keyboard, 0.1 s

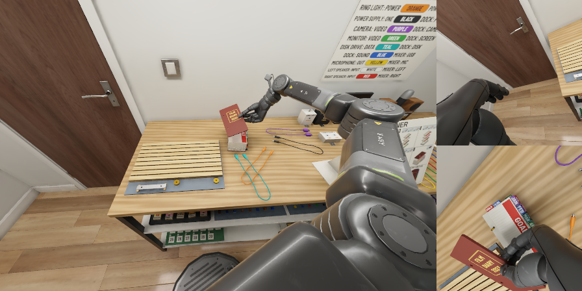R 119 407 603, -92 36 -12, 32 91 27, 0, tips 15 40 125, 24 54 126, 6 54 125, -10 42 56, -22 42 51. L -429 104 -19, 0 100 0, 49 0 -87, 96, tips 15 12 123, 21 -106 124, 4 -106 125, -13 -107 122, -28 -104 102. Base. Head -30 44. Camera 581, 1 71 70, 100 -1 0

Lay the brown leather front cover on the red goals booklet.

R> d16 f15 w2 k2 e2 j3
